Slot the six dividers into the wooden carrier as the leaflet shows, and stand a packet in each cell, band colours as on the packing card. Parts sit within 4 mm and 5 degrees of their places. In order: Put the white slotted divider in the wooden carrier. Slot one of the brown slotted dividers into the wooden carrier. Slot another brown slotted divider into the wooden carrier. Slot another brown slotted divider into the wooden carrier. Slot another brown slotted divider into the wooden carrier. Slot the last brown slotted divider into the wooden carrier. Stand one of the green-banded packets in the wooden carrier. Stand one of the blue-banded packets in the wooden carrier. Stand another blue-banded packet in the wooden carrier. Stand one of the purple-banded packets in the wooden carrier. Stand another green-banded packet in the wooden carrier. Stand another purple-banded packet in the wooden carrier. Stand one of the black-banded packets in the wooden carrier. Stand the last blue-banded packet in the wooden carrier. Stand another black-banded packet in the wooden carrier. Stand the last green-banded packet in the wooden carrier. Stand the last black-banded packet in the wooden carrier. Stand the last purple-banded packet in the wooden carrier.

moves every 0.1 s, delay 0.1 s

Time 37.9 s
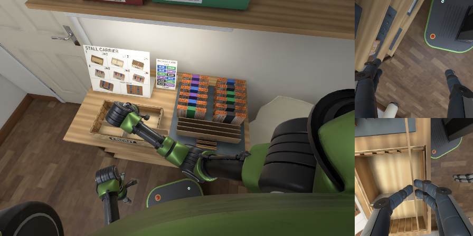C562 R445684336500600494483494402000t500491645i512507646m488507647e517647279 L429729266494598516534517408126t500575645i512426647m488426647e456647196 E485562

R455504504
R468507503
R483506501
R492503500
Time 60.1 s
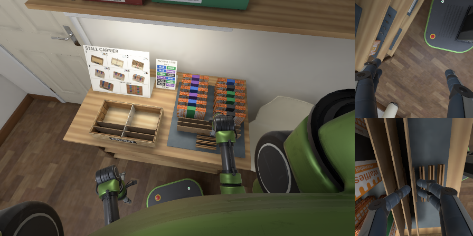C562 R551705337500600500483500401014t500484645i512515646m488515646e549652234 L429729266494598516534517408126t500575645i512426647m488426647e455647196 E485562

hold
hold
hold
Rt500503500i500496500m500496500
Ri500495500
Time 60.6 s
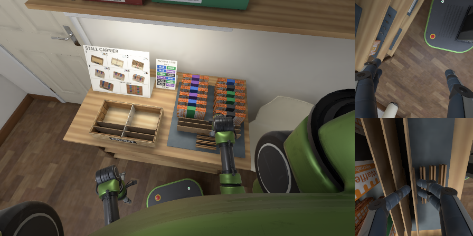C562 R551707337500600500483500401014t500484645i512515646m488515646e549651234 L429729266494598516534517408126t500575645i512426647m488426647e455647196 E485562

Rt500504500m500496500
Rt500504500i500495500m500495500
Ri500495500
Rt500504500i500495500m500496500
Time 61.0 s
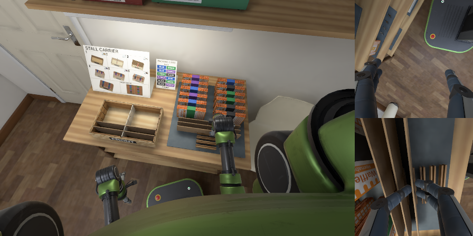C562 R551707337500600500483500401005t500488645i512510647m488510646e549651234 L429729266494598516534517408126t500575645i512426647m488426647e455647196 E485562

Rt500504500i500495500m500495500
Rt500501499i500499499m500499499
Rt500504498i500497498m500497498
Rt500507496i500494496m500495497
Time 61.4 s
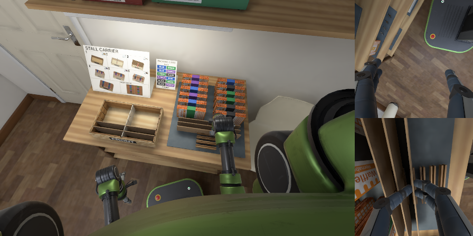C562 R551707337500600500483500401000t500490646i512507647m488507647e549652234 L429729266494598516534517408126t500575645i512426647m488426647e455647196 E485562

R500498499i500494497
R500491499t500507497
R500483500
R497473500m500495498
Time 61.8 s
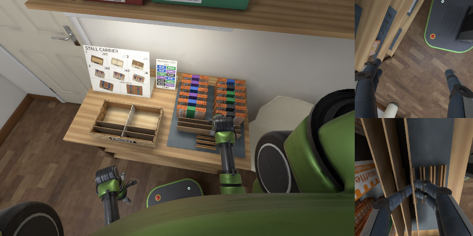C562 R551706337500600500483500401000t500491644i512507646m488507646e549651234 L429729266494598516534517408126t500575645i512426647m488426647e455647196 E485562

R494465501
R488456502
R481452503
R471457504
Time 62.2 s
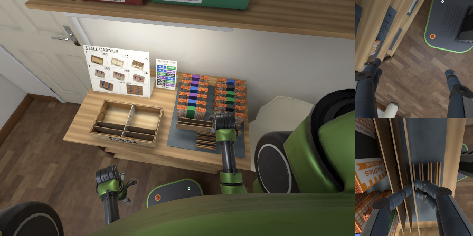C562 R549696338500600500483500401000t500491644i512507646m488507646e550652235 L429729266494598516534517408126t500575645i512426647m488426647e455647196 E485562

R460467505
R449480507499500500500
R439489508
R432496509498500500500
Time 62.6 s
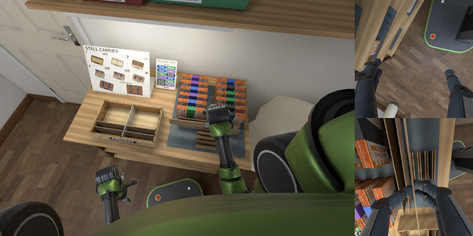C562 R538684340500600500483500401000t500491644i512507646m488507646e553653241 L429729266494598516534517408126t500575645i512426647m488426647e455647196 E485562

R428498510
R426499510498500501500
R425499510
R425499510
